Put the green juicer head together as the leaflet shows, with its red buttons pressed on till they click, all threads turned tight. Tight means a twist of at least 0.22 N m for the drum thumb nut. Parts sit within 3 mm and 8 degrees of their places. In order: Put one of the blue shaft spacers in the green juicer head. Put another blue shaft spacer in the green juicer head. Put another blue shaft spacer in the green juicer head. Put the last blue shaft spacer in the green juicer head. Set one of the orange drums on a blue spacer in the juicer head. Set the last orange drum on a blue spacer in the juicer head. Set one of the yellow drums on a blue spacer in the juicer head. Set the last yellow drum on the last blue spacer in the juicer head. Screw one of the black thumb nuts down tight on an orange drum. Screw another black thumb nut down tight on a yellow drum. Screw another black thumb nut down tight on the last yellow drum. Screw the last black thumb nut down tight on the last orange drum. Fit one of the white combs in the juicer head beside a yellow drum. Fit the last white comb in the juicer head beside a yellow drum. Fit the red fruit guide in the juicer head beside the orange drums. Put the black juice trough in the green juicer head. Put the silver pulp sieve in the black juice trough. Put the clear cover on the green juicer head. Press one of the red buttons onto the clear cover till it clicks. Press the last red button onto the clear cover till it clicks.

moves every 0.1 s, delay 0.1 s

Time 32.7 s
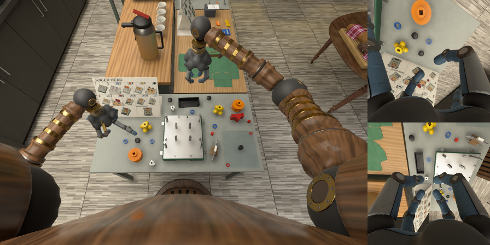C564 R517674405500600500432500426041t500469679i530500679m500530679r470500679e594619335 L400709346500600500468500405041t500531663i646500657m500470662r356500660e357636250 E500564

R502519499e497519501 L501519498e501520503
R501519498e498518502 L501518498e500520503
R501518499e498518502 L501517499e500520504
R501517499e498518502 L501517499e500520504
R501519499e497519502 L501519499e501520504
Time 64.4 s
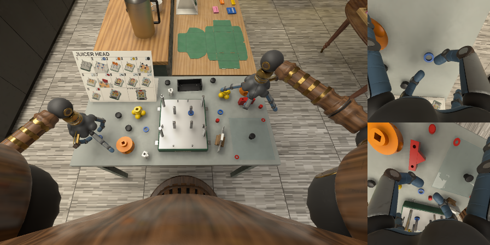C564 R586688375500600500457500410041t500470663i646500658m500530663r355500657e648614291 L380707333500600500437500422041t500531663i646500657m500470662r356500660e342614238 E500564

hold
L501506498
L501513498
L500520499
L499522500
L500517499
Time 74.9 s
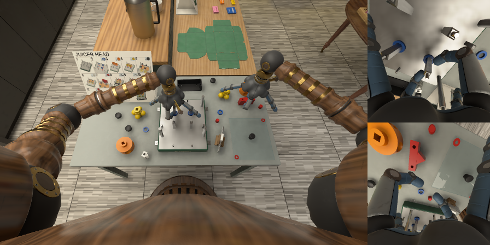C564 R586688375500600500457500410041t500470663i646500658m500530663r355500657e647614290 L486699367506600498468500405037t500528663i646500658m500472663r358500661e391631318 E500564

R498499499 L499498499t500502500m500498500
R493501499500504500500 L499490499
R487503499500510500500 L499480499e498491508
R480508499500516500500 L497469498e496487510
R474513500500520500500 L491462497r498500498e492486507
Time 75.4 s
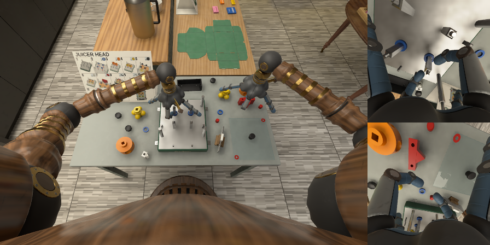C564 R581690375499600500445499417041t500470663i646500658m500530663r355500657e644618291 L486691367506600498468500405041t500530663i646500658m500470663r355500659e389627320 E500564

R469517500500525500500 L472465492e478488495
R465519499500528499500 L453473487500500501500e464490482
R463521498501529499500 L443484483e459492472
R464520499501527499500 L440493483500500501500e459492466
R471518499500523500500 L440501483500500502500
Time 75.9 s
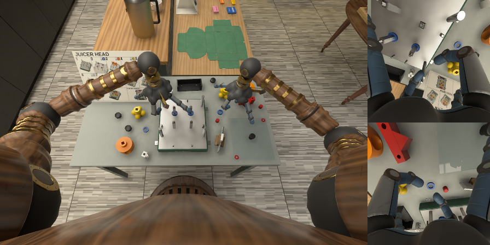C564 R565700375500600500413500451041t500470663i646500658m500530663r355500657e629633294 L466679361505600499468501405041t500530663i646500658m500470663r356500659e370622308 E500564

R478515499500518500500 L440506483
R486513499501512500500 L440508483499500502500
R492509499501506500500 L441509482499500502500e467488457
R497504499 L443509482500500502500r497500497
R499501499500501500500 L445508484500500502500
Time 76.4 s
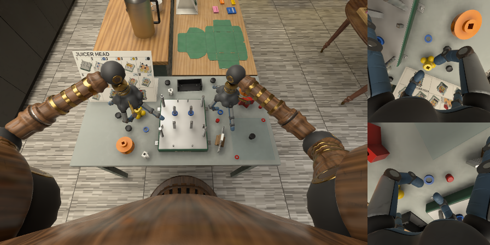C564 R556707375500600500403500475041t500470663i646500658m500530663r355500657e623640295 L433682352503600500468501405041t500530663i646500658m500470663r356500660e351617281 E500564

L453507486
L463506489500500502500
L476507493
L486507496
L495504497
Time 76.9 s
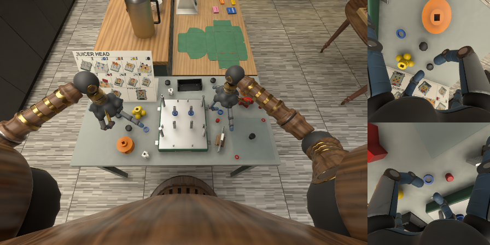C564 R556707375500600500403500475041t500470663i646500658m500530663r355500657e623640295 L412687347501600500468501405041t500530663i646500658m500470663r356500660e344614267 E500564

hold
hold
hold
L500499499
hold
R501499499 L501499500
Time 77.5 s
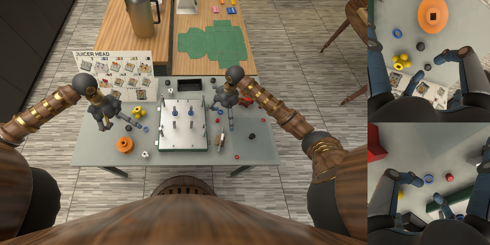C564 R556707375500600500403500475041t500470663i646500658m500530663r355500657e623640295 L411688346500600500468500405041t500530663i646500658m500470663r356500660e344614266 E500564

hold
hold
hold
R501506499
R502513499
R503519499
